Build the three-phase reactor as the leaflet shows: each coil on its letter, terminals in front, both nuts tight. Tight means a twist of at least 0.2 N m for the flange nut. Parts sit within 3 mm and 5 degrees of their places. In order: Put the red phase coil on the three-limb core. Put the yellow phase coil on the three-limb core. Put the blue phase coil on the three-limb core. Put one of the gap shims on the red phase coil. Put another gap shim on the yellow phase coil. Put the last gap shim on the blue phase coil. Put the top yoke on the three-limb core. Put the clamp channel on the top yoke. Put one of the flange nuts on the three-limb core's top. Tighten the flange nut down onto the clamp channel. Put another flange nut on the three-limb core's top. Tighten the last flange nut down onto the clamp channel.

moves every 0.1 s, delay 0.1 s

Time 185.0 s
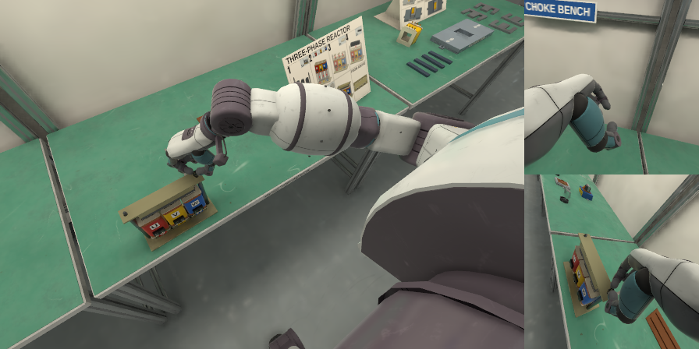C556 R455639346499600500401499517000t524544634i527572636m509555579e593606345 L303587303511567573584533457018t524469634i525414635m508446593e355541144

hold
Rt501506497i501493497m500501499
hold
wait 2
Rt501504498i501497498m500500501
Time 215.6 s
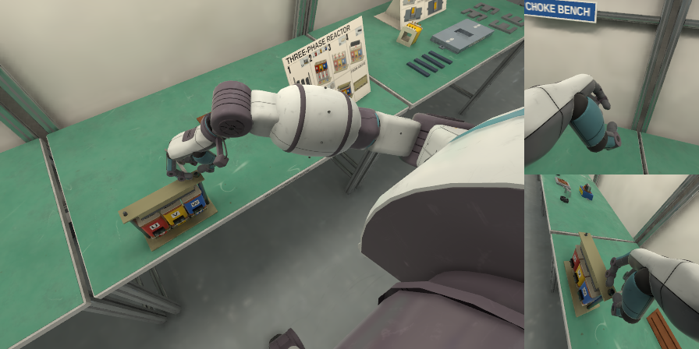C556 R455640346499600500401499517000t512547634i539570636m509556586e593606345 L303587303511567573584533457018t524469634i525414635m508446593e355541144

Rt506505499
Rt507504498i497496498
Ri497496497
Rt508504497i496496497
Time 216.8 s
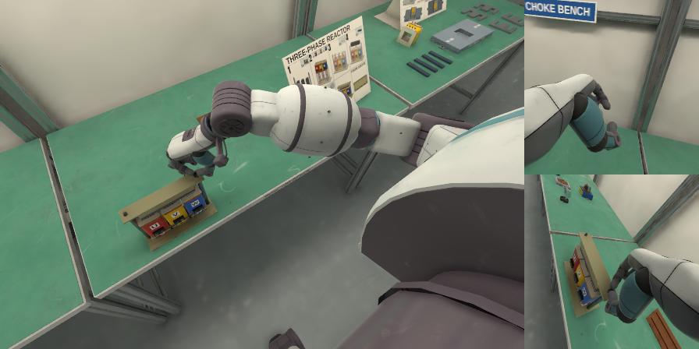C556 R455640346499600500401499517000t524544635i527571637m509556586e593606345 L303587303511567573584533457018t524469634i525414635m508446593e355541144

Rt497496500i501504500
Rt492499500i506501500
Rt488504500i510497500
Rt489506500i511494500
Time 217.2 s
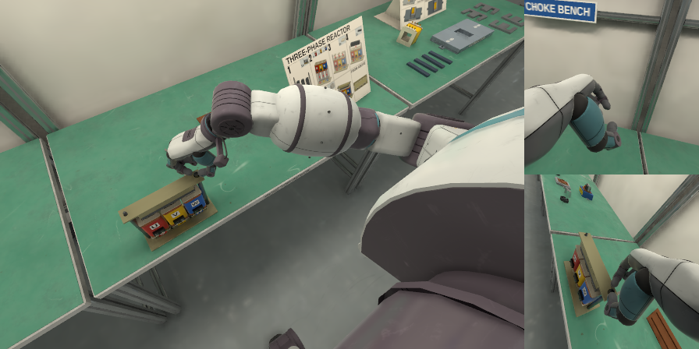C556 R455640346499600500401499517005t522540634i528576636m509556586e593606345 L303587303511567573584533457018t524469634i525414635m508446593e355541144

Rt494507500i506493500
Rt501507499i500493499
Rt506508498i495492498
Rt507508498i495493497
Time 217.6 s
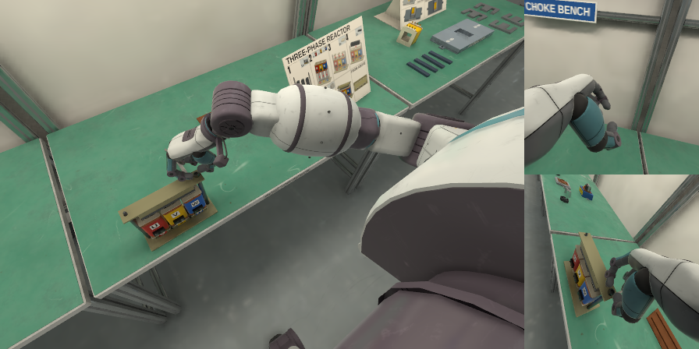C556 R455640346499600500401499517000t512547634i538568636m509556586e593606345 L303587303511567573584533457018t524469634i525414635m508446593e355541144

Rt506505499i496496498
Rt507504498
Rt508504497i496496497
Rt509504497i496496497
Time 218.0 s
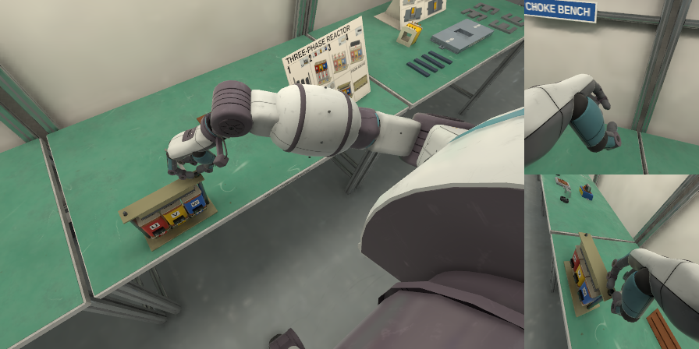C556 R455640346499600500401499517000t514548635i535568637m509556586e593606345 L303587303511567573584533457018t524469634i525414635m508446593e355541144

Rt509505497i496496497
Rt508506496i496495496
Rt507506496i496495496
R500501500t506506496
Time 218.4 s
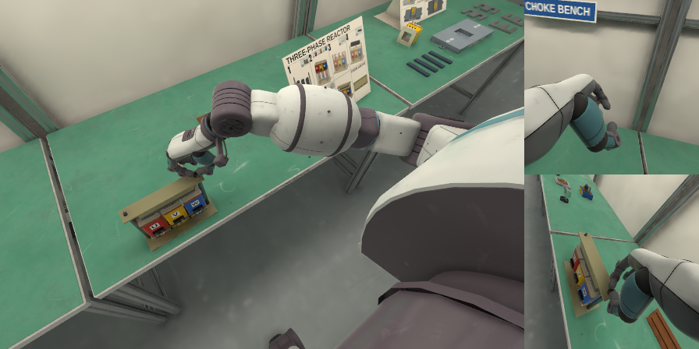C556 R455640346499600500401499517000t521545635i531570637m509556586e593606345 L303587303511567573584533457018t524469634i525414635m508446593e355541144

Ri499494497
Rt502498499i499502500
Rt502495499i500505500
Rt500495500
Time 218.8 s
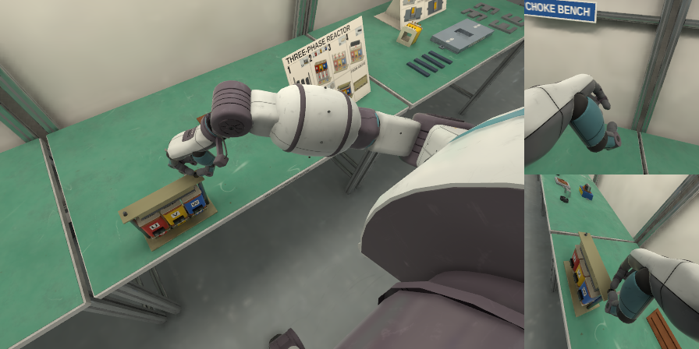C556 R455640346499600500401499517000t524544635i527571636m509556586e593606345 L303587303511567573584533457018t524469634i525414635m508446593e355541144

Rt495497500i505503500
Rt489502500i509498500
Rt487506500i511495500
Rt491507500i507494500
